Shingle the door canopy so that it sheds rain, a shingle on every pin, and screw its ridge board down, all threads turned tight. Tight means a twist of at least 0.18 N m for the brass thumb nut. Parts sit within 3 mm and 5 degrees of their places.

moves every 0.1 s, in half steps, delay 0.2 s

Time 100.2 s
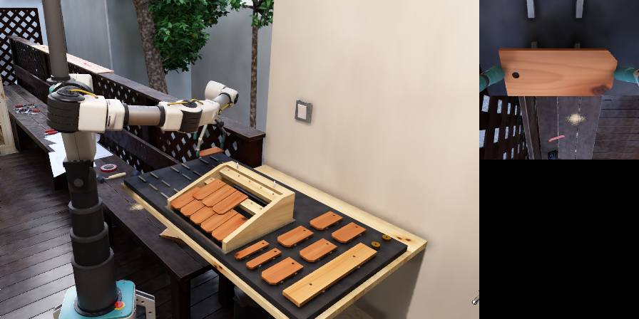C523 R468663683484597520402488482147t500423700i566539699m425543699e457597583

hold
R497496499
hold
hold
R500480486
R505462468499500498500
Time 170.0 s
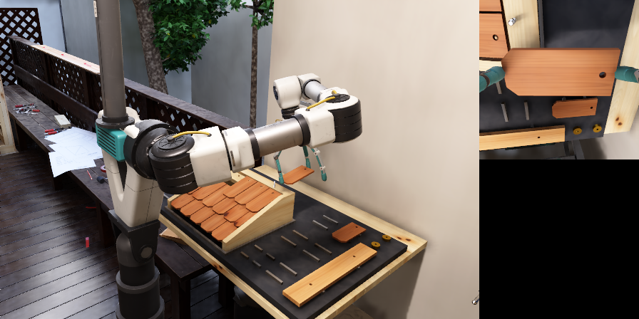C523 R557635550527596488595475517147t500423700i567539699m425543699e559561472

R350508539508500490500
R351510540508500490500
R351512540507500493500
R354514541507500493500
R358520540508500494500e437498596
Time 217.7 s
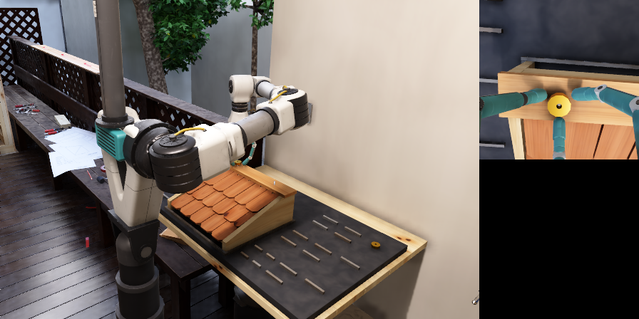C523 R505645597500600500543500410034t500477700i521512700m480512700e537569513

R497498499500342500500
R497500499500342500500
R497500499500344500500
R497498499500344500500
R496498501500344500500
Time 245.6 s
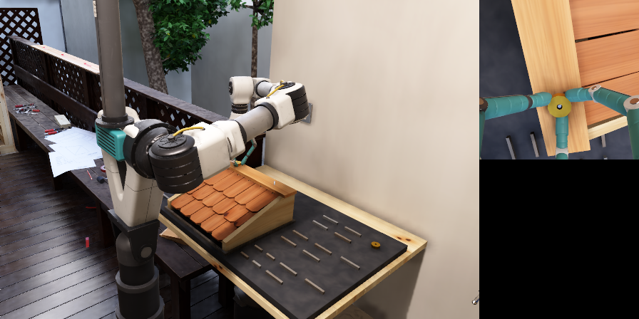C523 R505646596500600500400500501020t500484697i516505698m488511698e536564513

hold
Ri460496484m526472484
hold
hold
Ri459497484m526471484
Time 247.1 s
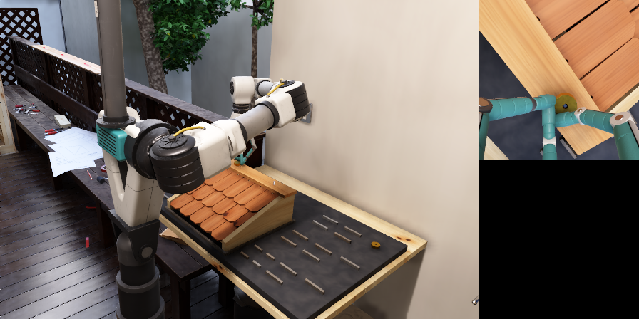C523 R506646597500600500409500542014t500490697i483505689m494489693e535563513

R486498497498522501500t500504500i519497507m504512503
R486500497498540501500t500503500i520498507m502513503
R488502496498540501500t500502500i520499507m500513503
Rt500502499i520499507m500513502
Rt500501499m500512502
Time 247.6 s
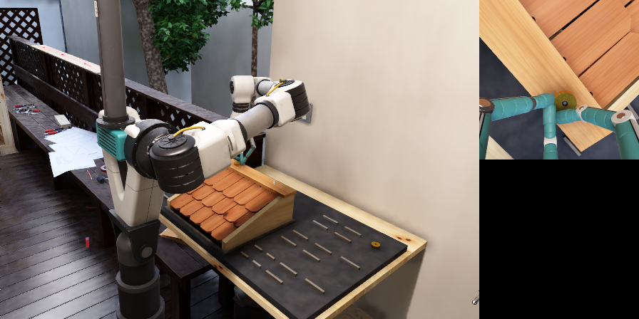C523 R506645597500600501414500550012t500488699i488505691m493491696e535562513

Ri519499507m500511502
Rt500501500i519499507m500510502
Rt500501500i519499507
R488504493498502501500i520499507
R488506493498522501500m501509501
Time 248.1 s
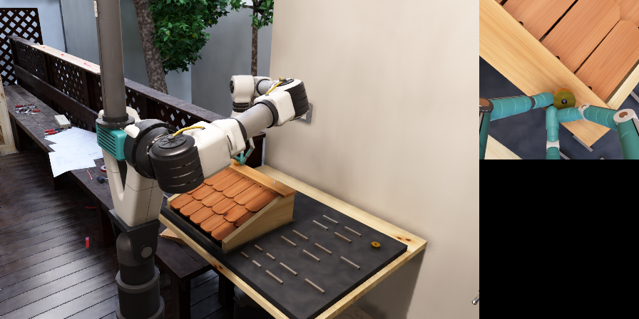C523 R506645597500600501420500560012t500486700i490507692m489497698e535562513

R488506493498540501500
R488506493497540499500
hold
hold
hold
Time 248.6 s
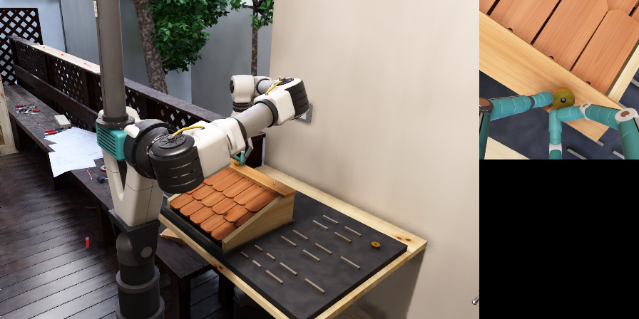C523 R506645598501600501433500574013t500485700i492508692m486503699e535561513

hold
hold
R487506492498522501500
R487506492498542501500
R486506493498542501500
hold
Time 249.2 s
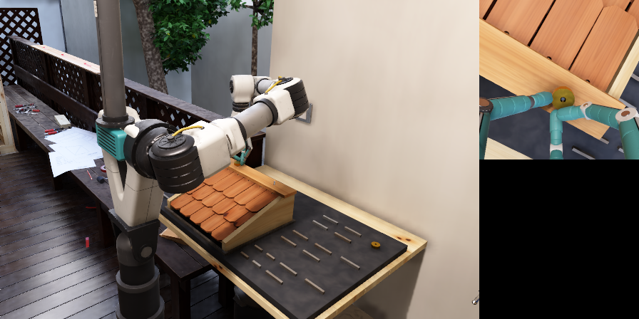C523 R506645598501600501436500577013t500485700i493508693m487504699e535561513

hold
R486508493497504502500
hold
hold
R484506491498496501500t500502499i515498506
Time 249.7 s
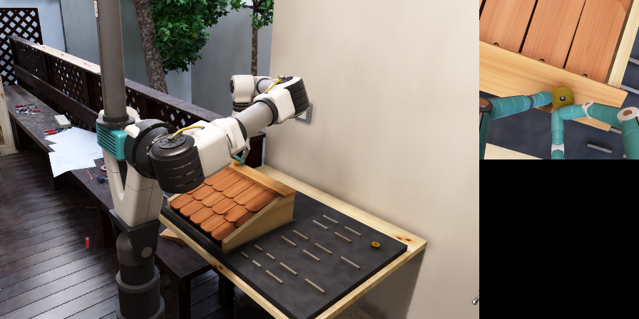C523 R506645598501600501451499587013t500484700i495509693m488505699e535560513

R484506491497486499500t500500499i517499506m500502500
R483506492497454499500t500495499i521502506m495504500
R484506494497418499500t500493500i525504506m493506500
R484506494497390499500t500493500i528504507m494505500
R488506493497374499500t500496500i533505508
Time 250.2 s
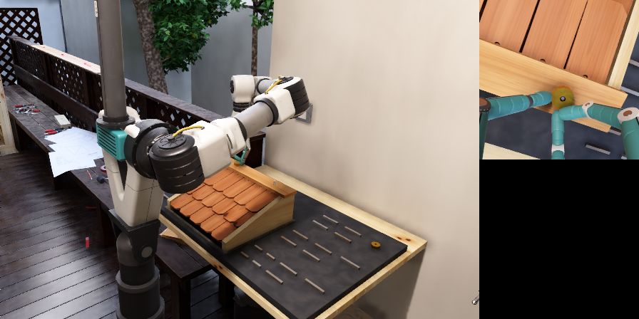C523 R506645597501600501447500585017t500483699i494510693m486507700e535561513

R489506491497368499500t500499500i537506510
R490508490497366499500i541507510
R496510493497366499500i538508509
R498514494497366499500i537508509
R498514494497366499500i536508508
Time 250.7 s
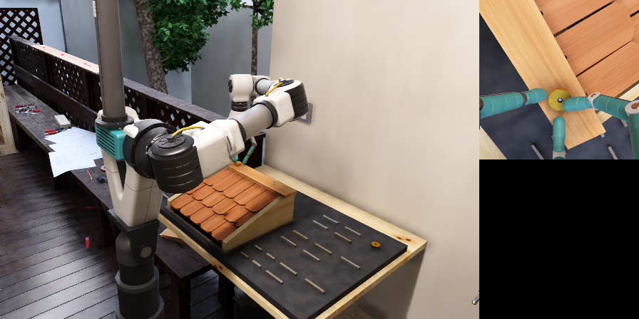C523 R504644597500600501403500525026t500476700i508509694m480511700e535563513

R500516493499372498500i534508508
R503518491499404498500i535507508
R502508496500440500500i499500501
Ri486495498
Ri481493497
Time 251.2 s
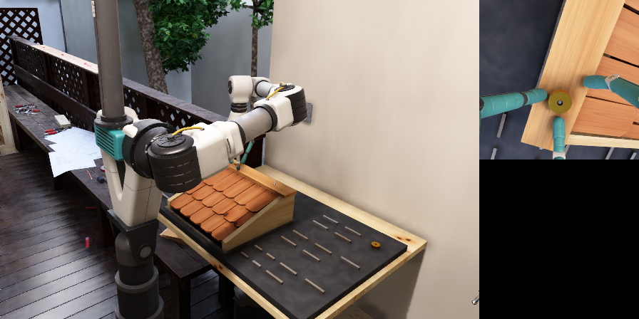C523 R504645597500600500415500447049t500476700i542518703m480511700e536566513

R497502499502496499500i482494497
R496500501i486496497
Ri490497498
Ri498500499
Ri502501501
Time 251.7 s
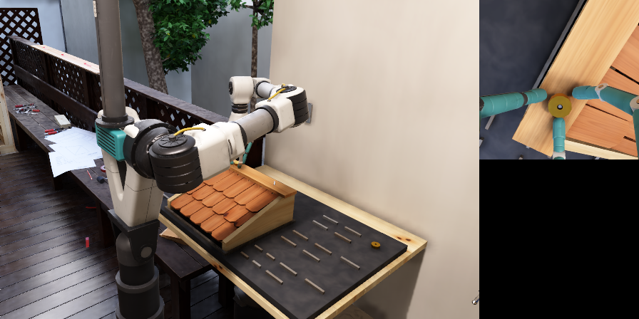C523 R505646596500600500422500437033t500476700i519511699m480511700e536567513

Ri503501501
R496498501
R496498501
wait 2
R496498501500502500500t500505500i495497500m505497500
R497498499500504500500
R497498499500510500500t500505500i495497500m505497500
R497498499500520500500t500505500i499500499m505497500
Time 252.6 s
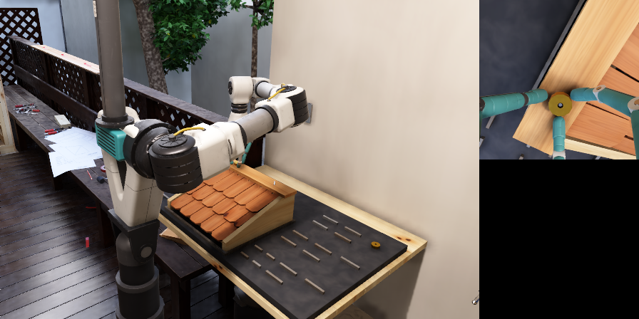C523 R504646597500600500422500437029t500479700i519510700m482510700e536567513

R497498502500550500500t500501500i497499499m501499500
R497500502500578500500t500510497i485492495m513492495
R497500499500572500500t500518493i474485490m523486490
R497498499500548500500t500519493i473485489m524485489
Rt500519493i471486488m523484489
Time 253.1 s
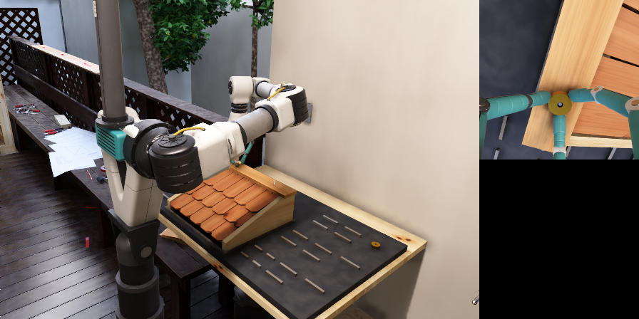C523 R504646597500600500408500460022t500483699i517509700m487509699e536566513

Rt500522491i466486485m525482487
Rt500524490i462485483m527480485
Rt500525489i461484482m528479484
R496498498499504498500t500525490
R496498498499524498500i461485483
R496496498500542500500e495490503
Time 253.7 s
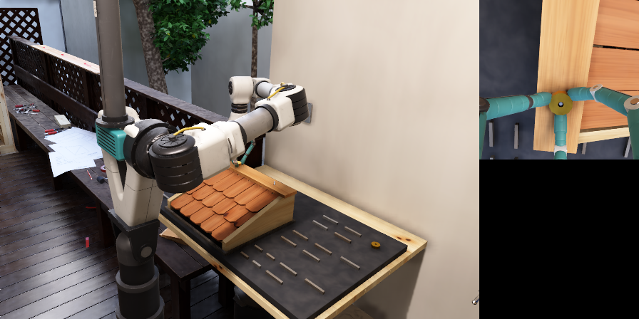C523 R504646597500600500404500474019t500485698i518507699m489508699e536566513

R496496498500542500500
Ri460487482m526478485
Ri458489483
Ri457491483m524476486
hold
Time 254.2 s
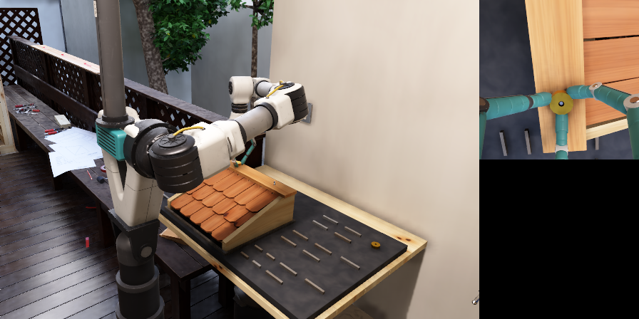C523 R505646597500600500400500492020t500485698i520505700m491509698e535565514

hold
R494498494500524500500t501524491i456492482m524475486
R494498494500544500500
R494498494500546500500t501524491i455493482
hold
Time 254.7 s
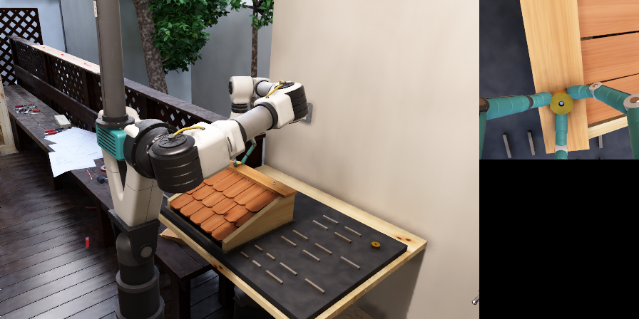C523 R505646597500600500400500498019t500485698i520505700m490509698e535564514

Rt501524491i453496482m522474486
Rt501525490i454497481m523473485
R493498500t501524491m526472484
Rt501524491i458498483m528471483
R493498504500504500500t501524491
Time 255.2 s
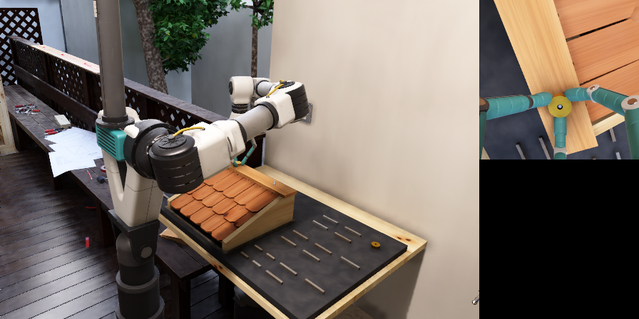C523 R505646596500600500401500515019t500485698i516504699m486510699e535564513

R493498504500524500500t501524491i458499483
R493498504500542500500t501524491m528470483
R493498504500542500500t501524491i457500483
Rt501524491i457501483
Rt501523491m527468483
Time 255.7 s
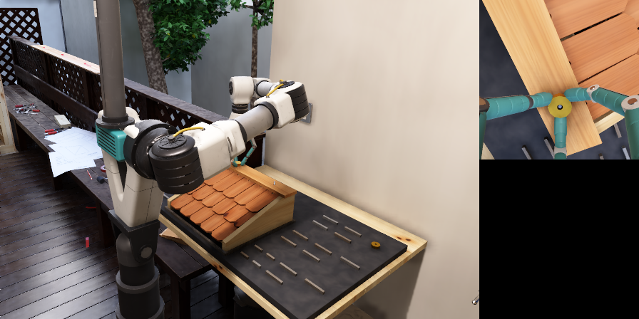C523 R505646596500600500404500529019t500485698i515504699m486510699e535563513

Rt501523491
Rt501523491m527467482
Rt501523491i457502483
R495498503500506500500t501524491m526466482
R495498503500526500500t501524491
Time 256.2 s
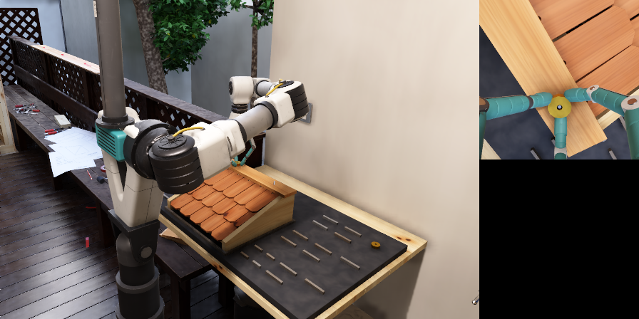C523 R505646596500600500406500535019t500485698i515504699m486510699e535563513

R495498503500544500500t501523491m526465482
R495498503500544500500t501523491
hold
hold
Rt501524491i458502483m525463481
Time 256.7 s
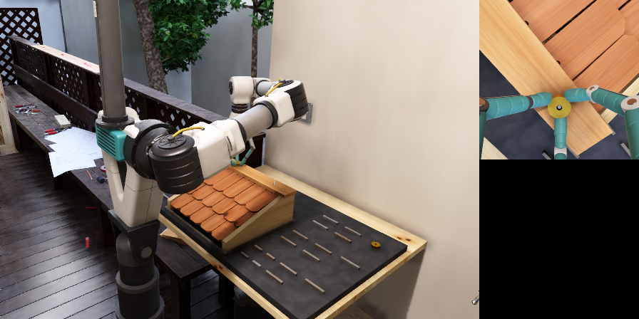C523 R505646596500600500414500550019t500485698i515504699m486510699e535563513

hold
hold
R495498503500526500500
R495498503499544498500t501524491i459503484m525462481
R495498503499546498500
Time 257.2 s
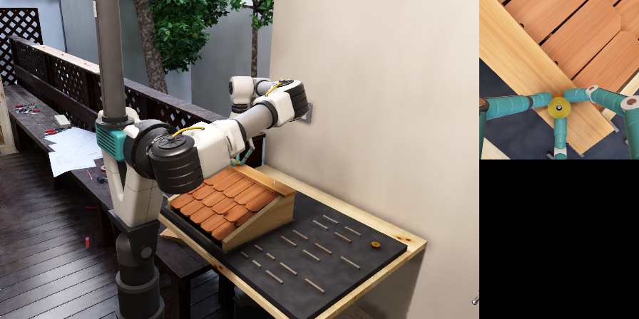C523 R505646596500600500416500554019t500485698i515504699m485510699e535563513

hold
hold
hold
hold
hold
